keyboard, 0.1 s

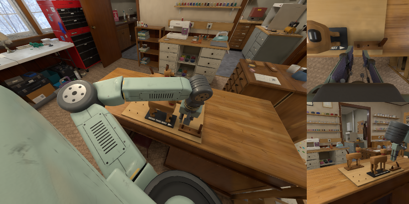R 170 448 321, 8 98 20, 91 1 -41, 26. Base. Head 34 45. Camera 582, 0 71 71, 100 0 0

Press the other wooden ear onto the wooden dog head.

> f11
